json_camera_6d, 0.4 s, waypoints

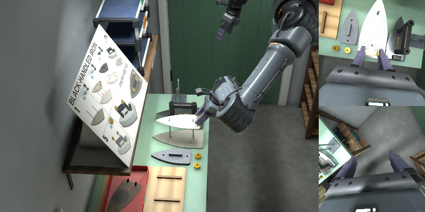R 316 -349 2122, -21 71 67, 55 -47 69, 94. L 166 51 1818, -49 61 63, 11 -67 74, 38. Base. Camera 2178, -6 -75 -66
{"right": {"position": [0.316, -0.349, 2.122], "rotation": [-0.806, -0.514, 0.294, 0.553, -0.474, 0.686], "gripper": 0.094}, "left": {"position": [0.166, 0.051, 1.818], "rotation": [-0.866, -0.430, -0.256, 0.113, -0.666, 0.737], "gripper": 0.038}, "base": [0.000, 0.000, 0.000]}

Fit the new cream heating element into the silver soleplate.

{"right": {"position": [0.316, -0.349, 2.122], "rotation": [-0.806, -0.515, 0.294, 0.553, -0.474, 0.686], "gripper": 0.094}, "left": {"position": [0.169, 0.092, 1.854], "rotation": [-0.865, -0.432, -0.257, 0.114, -0.665, 0.738], "gripper": 0.028}, "base": [0.000, 0.000, 0.000]}
